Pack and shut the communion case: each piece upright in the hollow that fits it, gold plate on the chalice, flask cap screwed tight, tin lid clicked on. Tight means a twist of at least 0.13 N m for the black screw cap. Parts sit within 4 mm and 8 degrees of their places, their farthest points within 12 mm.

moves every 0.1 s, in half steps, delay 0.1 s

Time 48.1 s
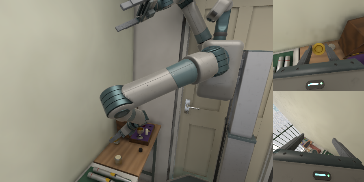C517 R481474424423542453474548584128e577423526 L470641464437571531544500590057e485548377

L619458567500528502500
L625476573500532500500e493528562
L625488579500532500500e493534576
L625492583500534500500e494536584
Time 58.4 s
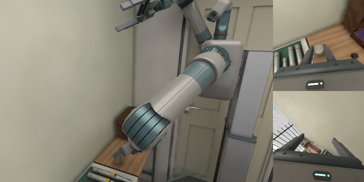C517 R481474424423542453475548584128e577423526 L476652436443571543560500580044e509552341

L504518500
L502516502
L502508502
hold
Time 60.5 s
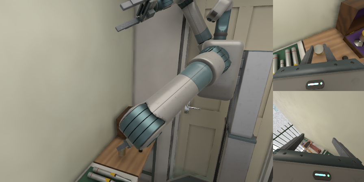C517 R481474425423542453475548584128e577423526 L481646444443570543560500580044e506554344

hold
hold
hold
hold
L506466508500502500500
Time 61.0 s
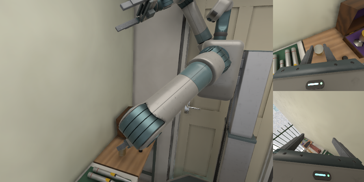C517 R481474424423542453475548584128e577423526 L481646444443570543560500580044e506554344

L513432519500506500500
L526400541500514500500
L539388564500520500500
L554392588502528500500
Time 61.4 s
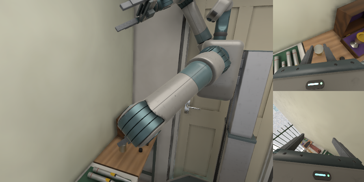C517 R481474424423542453475548584128e577423526 L483636447445571545563500577044e505549343

L564404607502534502500e454484548
L573428619502540502500
L579450627500544502500
L584472634500546500500
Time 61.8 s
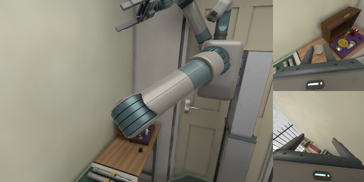C517 R481474425423542453475548584128e577423526 L492622464454570555576500565044e497548353

L586486638500546500500
L590494638500546500500
L588500638500546500500
L588512634500546500500
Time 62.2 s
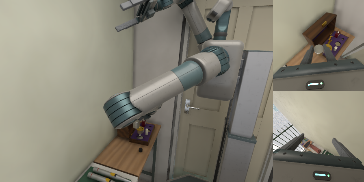C517 R481474424423542453475548584128e577423526 L505620485469570564590500544044e488552372

L587530630500544500500
L579556619500540500500
L572578607502536500500
L560592589502532500500
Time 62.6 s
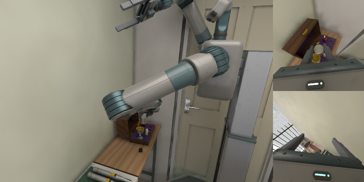C517 R481474425423542453475548584128e577423526 L518625506485570570598500521044e484558392

L551598572502526500500
L536594550500518500500
L523584529
L511558512
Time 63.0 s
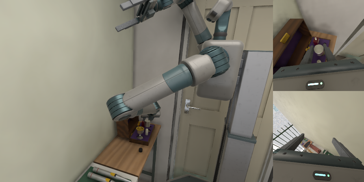C517 R481474425423542453475548584128e577423526 L526641517495570572600500508044e487566402

L506530504500502502500
hold
hold
L504500500500500500500
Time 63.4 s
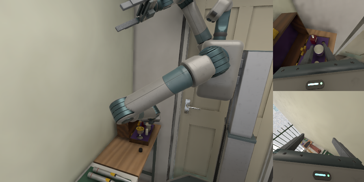C517 R481474424423542453475548584128e577423526 L526646518495570572600500506044e488568403

hold
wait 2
L502502500
L502506502
L502514502
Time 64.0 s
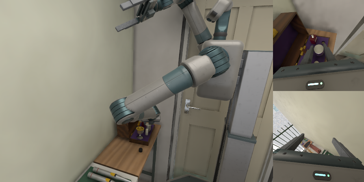C517 R481474424423542453475548584128e577423526 L526647518495570572600500506044e489569403

L504518502
L502522500
L502522500
hold
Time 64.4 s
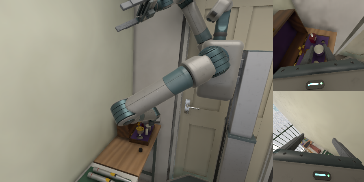C517 R481474425423542453475548584128e577423526 L526650518495570572600500506044e490571403

hold
L502502500
L502502500500500500500
hold
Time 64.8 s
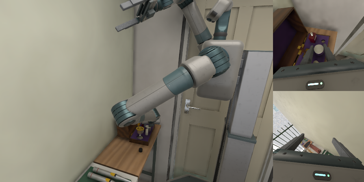C517 R481474424423542453475548584128e577423526 L526651518495569572600500506044e490571402

hold
L502502500500500500510
hold
hold
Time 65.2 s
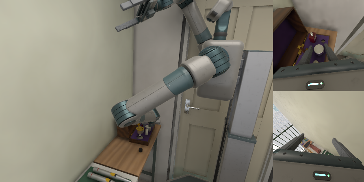C517 R481474425423542453475548584128e577423526 L527652518495569572600500506054e490572402

hold
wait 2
L508470492498496496500
L519440487495488488500
L542418492489468470500
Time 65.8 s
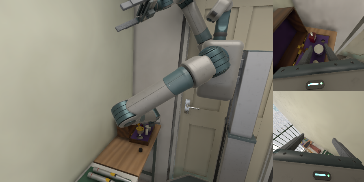C517 R481474425423542453475548584128e577423526 L527648517495570571600498508054e490570402

L568414505482444449540
L579424521475420431540
L575438533469402421540
L556460544467388419540
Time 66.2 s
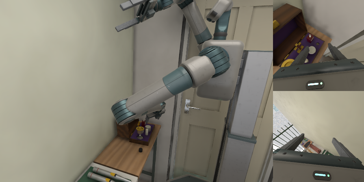C517 R481474424423542453475548584128e577423526 L537636519495579561584470545096e491573411

L538480554465380422532
L522492557465374428500
L513498561465370436500
L509502562466366445500
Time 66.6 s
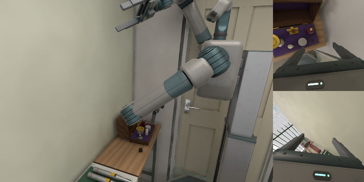C517 R481474425423542453475548584128e577423526 L541634528496591541521461589128e501584429

L503506564466364453500
L489518568466362461500
L473530571465362467500
L453546572467370477500
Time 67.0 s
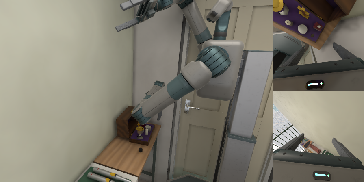C517 R481474425423542453475548584128e577423526 L540636539497598519445482582128e515591448

L439556567471384485500
L440554555476408493500
L448544542484432497500
L465528527492458502500
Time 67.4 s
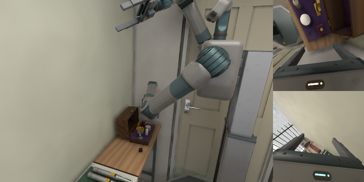C517 R481474425423542453475548584128e577423526 L531644548499600502409498541128e525590463

hold
hold
hold
hold
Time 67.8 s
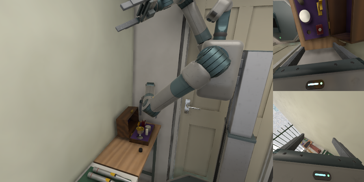C517 R481474425423542453475548584128e577423526 L529646550498600501406498533128e527589466

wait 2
L476498507
L449498516
L421498527
L409498532
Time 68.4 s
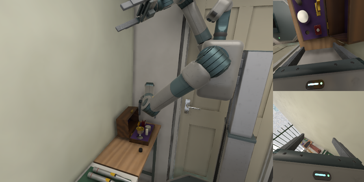C517 R481474425423542453475548584128e577423526 L524646552498600501406498533128e525587467

L411498530
L425498527
L451498516
L474500509
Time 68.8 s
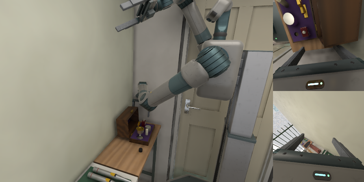C517 R481474425423542453475548584128e577423526 L511647556498600501406498533128e522580472

L490516504
L498536500
L500550500
L500558500
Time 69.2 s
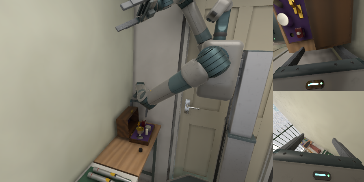C517 R481474425423542453475548584128e577423526 L508650557498600501406498533128e523580473

L500560500
L500560498
L500558498
L500554498
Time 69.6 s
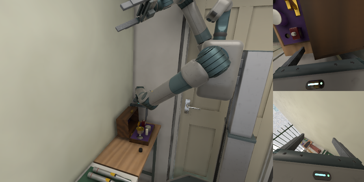C517 R481474425423542453475548584128e577423526 L508660557498600501406498533128e526582474

L502538500
hold
hold
L500500498
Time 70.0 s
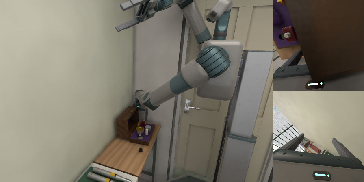C517 R481474425423542453475548584128e577423526 L508666557498600501406498533128e528582475

hold
L500498498500500500460
L502498498500500500460
L502496498500500500460
